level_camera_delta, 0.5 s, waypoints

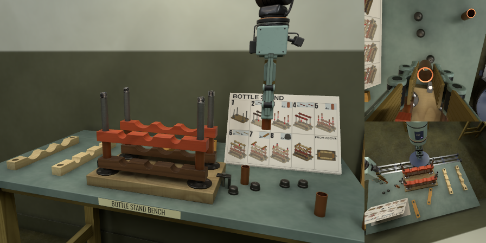R 261 157 836, 1 100 0, -29 0 -96, 27. Base. Camera 412, 0 23 97, 100 0 0

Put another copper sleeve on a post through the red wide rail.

R370375573500500502491 B500500500
